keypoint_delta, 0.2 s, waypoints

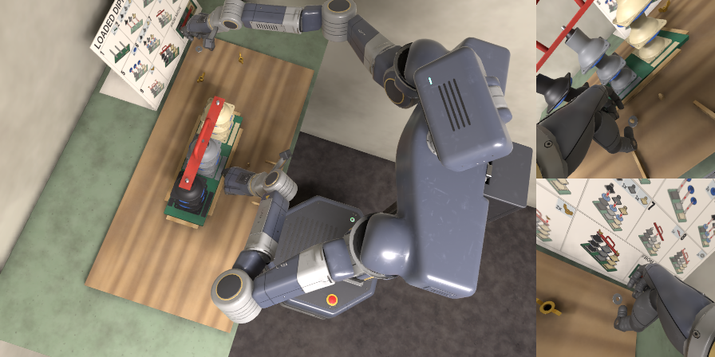R -99 1302 907, 0 100 -1, -89 0 46, 23, tips 16 20 106, 17 73 107, 6 43 74, -10 40 66, -21 39 59. L 44 1295 420, 0 100 0, 89 0 -46, 23, tips 16 -21 106, 16 -73 107, 6 -44 75, -10 -40 66, -22 -39 60. Base. Camera 1343, 9 94 32, 100 -10 0

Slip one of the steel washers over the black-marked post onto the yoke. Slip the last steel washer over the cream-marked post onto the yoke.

R499500500505500499497500504t500500500i500500500m500500500r500501500l500500500 L500499500504501498497501502t500500500i500500500m500500500r500500500l500500500 B500500500
